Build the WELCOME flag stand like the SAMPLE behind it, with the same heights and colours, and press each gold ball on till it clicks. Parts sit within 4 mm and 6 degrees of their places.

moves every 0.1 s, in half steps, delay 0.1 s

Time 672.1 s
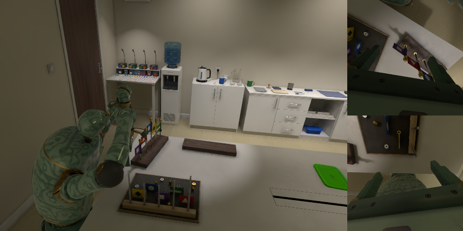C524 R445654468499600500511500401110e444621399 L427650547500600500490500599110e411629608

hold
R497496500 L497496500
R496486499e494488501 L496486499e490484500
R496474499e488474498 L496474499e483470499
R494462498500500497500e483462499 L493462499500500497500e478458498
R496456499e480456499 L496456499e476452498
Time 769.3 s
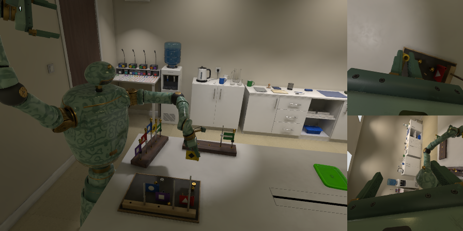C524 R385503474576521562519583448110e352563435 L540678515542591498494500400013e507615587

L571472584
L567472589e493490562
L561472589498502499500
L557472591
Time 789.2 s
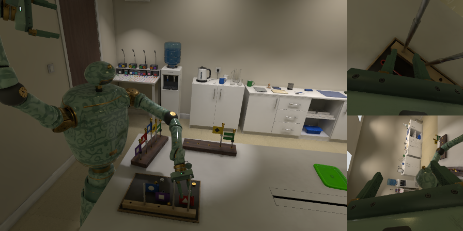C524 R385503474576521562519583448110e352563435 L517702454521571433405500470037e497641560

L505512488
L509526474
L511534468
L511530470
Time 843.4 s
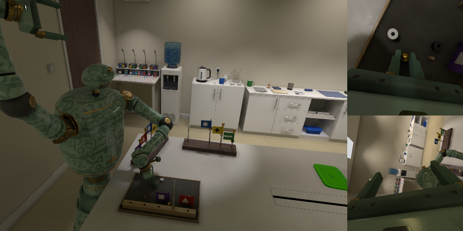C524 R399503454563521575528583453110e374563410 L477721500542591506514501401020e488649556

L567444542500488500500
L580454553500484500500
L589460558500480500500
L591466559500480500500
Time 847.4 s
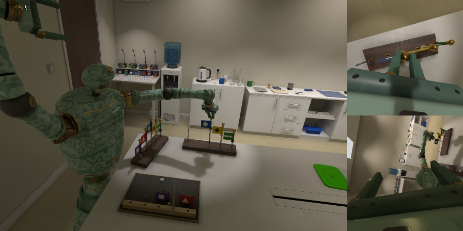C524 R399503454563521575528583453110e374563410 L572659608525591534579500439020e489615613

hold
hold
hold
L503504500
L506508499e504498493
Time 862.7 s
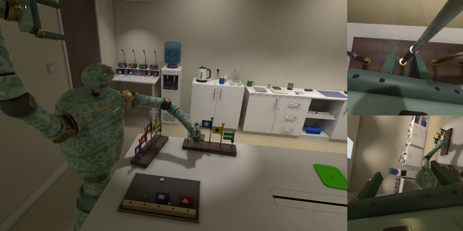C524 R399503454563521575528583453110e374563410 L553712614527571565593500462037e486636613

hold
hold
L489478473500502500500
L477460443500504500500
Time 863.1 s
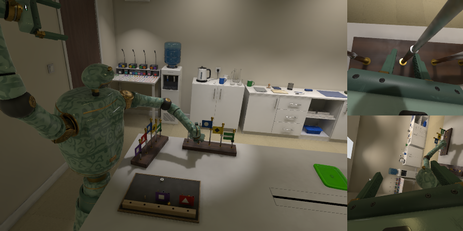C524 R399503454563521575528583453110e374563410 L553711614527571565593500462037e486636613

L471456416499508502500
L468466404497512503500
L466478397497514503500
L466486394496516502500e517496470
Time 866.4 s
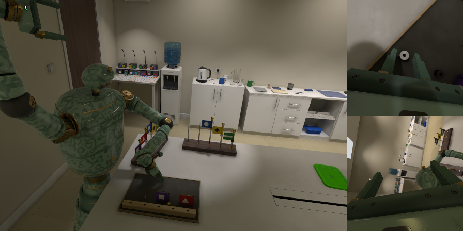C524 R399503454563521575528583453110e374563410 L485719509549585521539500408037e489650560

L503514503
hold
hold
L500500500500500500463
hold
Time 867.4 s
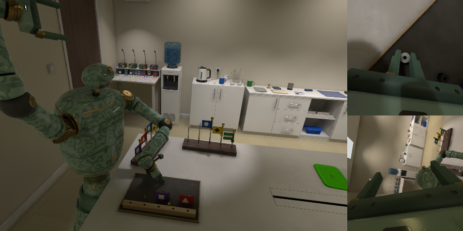C524 R399503454563521575528583453110e374563410 L486722510549585521539500408020e488653561

L521430512500512500500
L545418527500522500500
L564424539500530500500
L575428544500536500500
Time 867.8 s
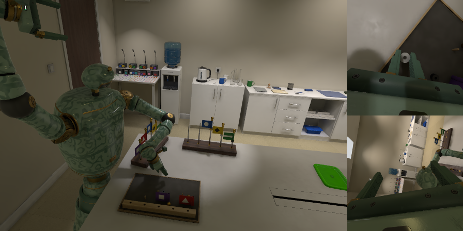C524 R399503454563521575528583453110e374563410 L493709513551585514527500404020e492646567

L578432546500536500500
L579438549501528498500
L582442552501518498500
L585446554500510500500
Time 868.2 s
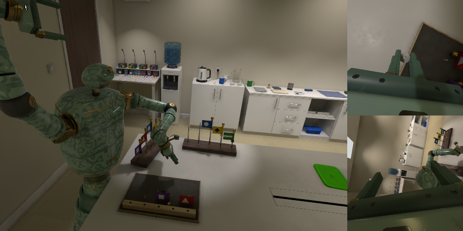C524 R399503454563521575528583453110e374563410 L509695523553585503505500400020e495636589

L582450555500506500500
L568458546
L550470533
L527484517
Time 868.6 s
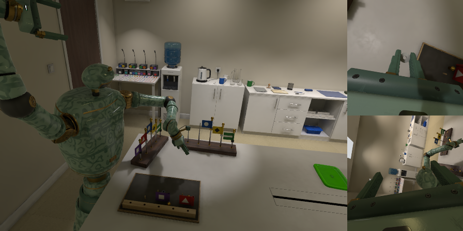C524 R399503454563521575528583453110e374563410 L525686533553585501501500400020e493629603

hold
L499500502
hold
B500499501
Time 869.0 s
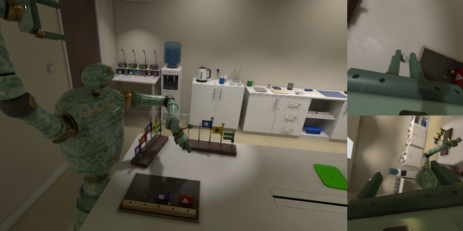C524 R399503454563521575528583453110e374563410 L527685535553585501501500400020e492628606

B501494510
B502486527
B504477545
B505470557
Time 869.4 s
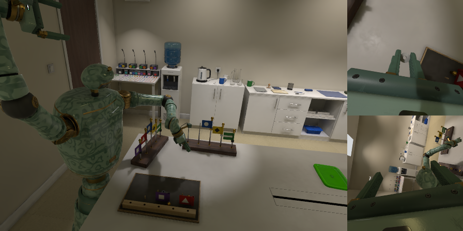C524 R402503452559522578531583454110e377563407 L526685539553585503506500400020e489628607

B505468559
B504471554
B503477543
B502487525
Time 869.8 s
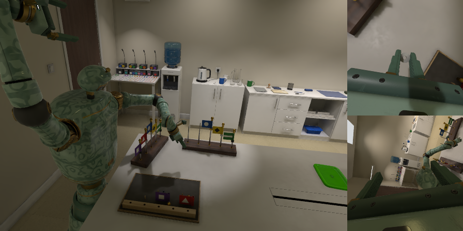C524 R411503443545521587538583460110e394563397 L519685550551585512523500403020e471628612

hold
hold
hold
hold
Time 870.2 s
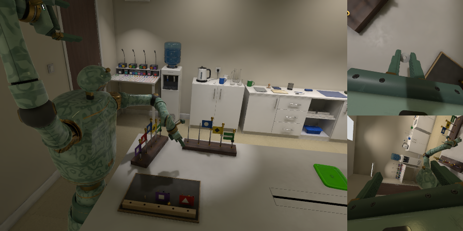C524 R413503443543522588539583461110e399563394 L518685552551585513525500403020e466628613

hold
hold
hold
L517484530
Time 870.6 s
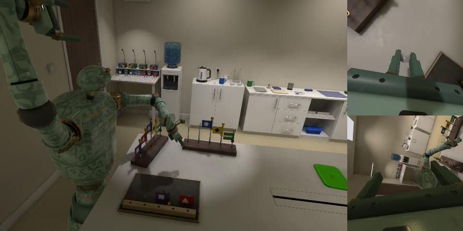C524 R412503443543521588539583461110e399563394 L518685552551585514525500403020e466628612

L537470559500502500500
L557464575500506500500
L571464574500512500500
L583464569498516499500
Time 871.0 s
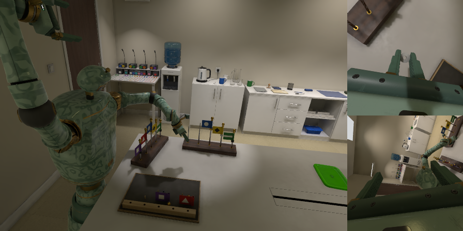C524 R412503443543521588539583461110e399563394 L527679564551585512522500403020e462626618

L588466562500518497500
L579468570501520498500
L565470582501524498500
L536470597500524497500
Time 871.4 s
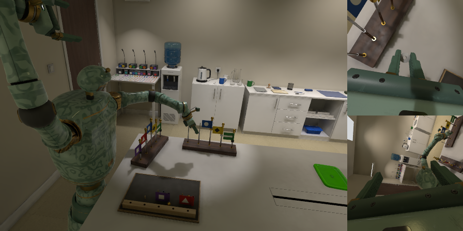C524 R413503443543521588539583461110e399563394 L544673578552585505509500400020e460623621

L512470605500522497500
L495476610500522500500
L490484606500518500500
L499494587501512498500
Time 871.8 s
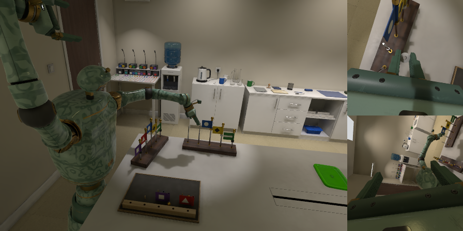C524 R412503443543521588539583461110e399563394 L547667600553585496492500400020e452621628

L506502565501508498500
L505504535
hold
hold
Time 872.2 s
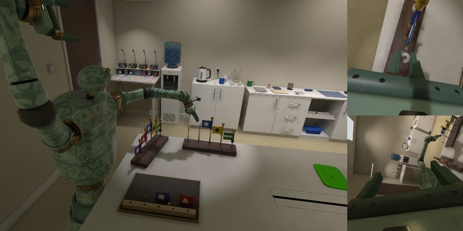C524 R413503443543521588539583461110e399563394 L548668612553585493487500401020e448621631

hold
L519504495
L538508492
L533508491e532500477
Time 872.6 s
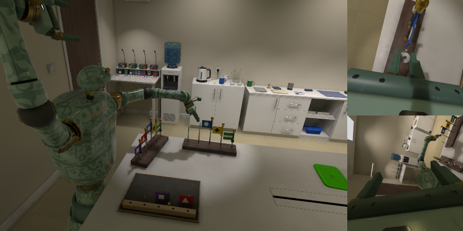C524 R412503443543521588539583461110e399563394 L550668611553585493487500401020e449622630

L515504497
L503504500
L499508502
L499510502
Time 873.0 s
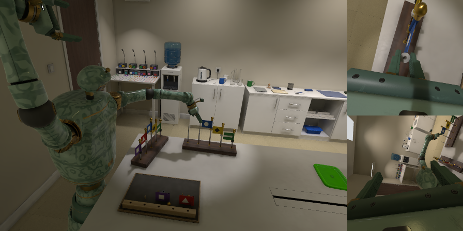C524 R412503443543521588539583461110e399563394 L554669610553585493487500401020e453622627

L500510500
hold
hold
hold
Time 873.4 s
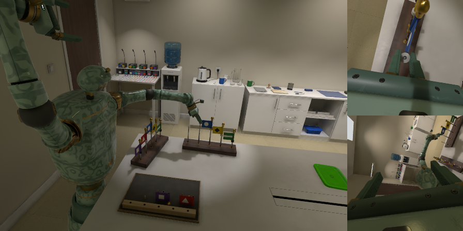C524 R412503443543521588539583461110e399563394 L554671610553585493487500401020e453622627

hold
L497528500
L496556502
L496574502
L499574502
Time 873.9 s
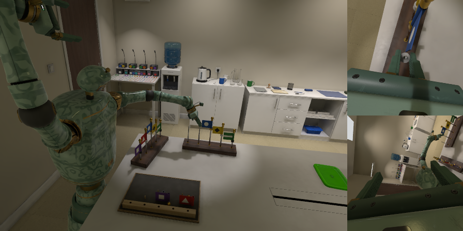C524 R412503443543521588539583461110e399563394 L553679611553585493488500401020e453624627

L500566497
L500548500
L500526500
hold
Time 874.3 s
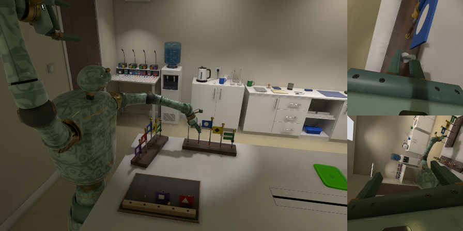C524 R413503443543521588539583461110e399563394 L553692611553585493487500401020e454629625

hold
L497498500
hold
L500498500500500500517
hold
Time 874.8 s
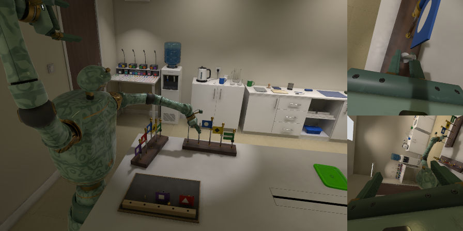C524 R412503443543521588539583461110e399563394 L553692611553585493487500401020e454630625

hold
hold
L497500500
hold
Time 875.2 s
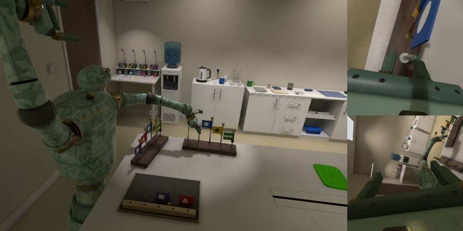C524 R412503443543521588539583461110e399563394 L553692611553585493487500401037e454630625

hold
hold
L500498500
hold
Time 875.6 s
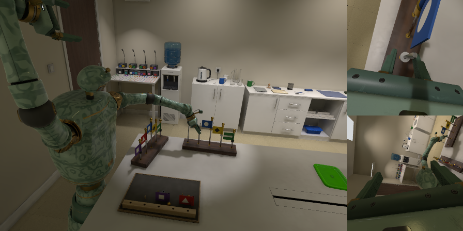C524 R412503443543521588539583461110e399563394 L553692611553585493487500401037e454630625

hold
hold
L480468499
L461436494
L447418480499498502500
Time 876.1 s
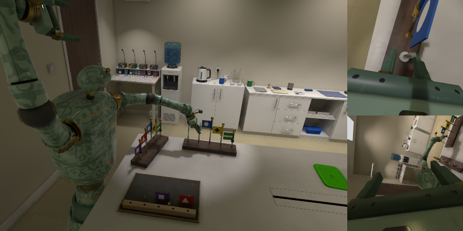C524 R413503443543521588539583461110e399563394 L552690610553585493487500401037e453629626

L449420458500496503500
L463438428500496503500
L481464404500494503500e520486488
L496490391499492504500
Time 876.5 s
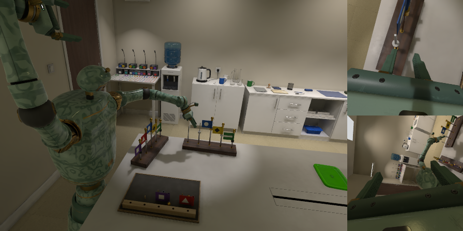C524 R412503443543521588539583461110e399563394 L542674602552585495490500401037e447623632

L509508388499492504500
L516524392500492503500
L521534393500494503500
L524538395500494503500
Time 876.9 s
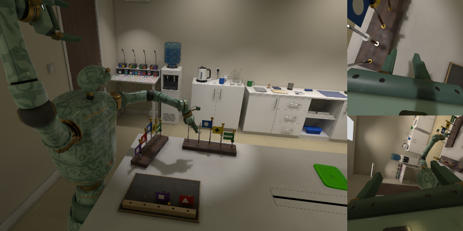C524 R412503443543521588539583461110e399563394 L543675579551586498496500400037e457624623

L523540397499492502500
L520540397499492502500
L513542396500492503500
L504540394500492503500
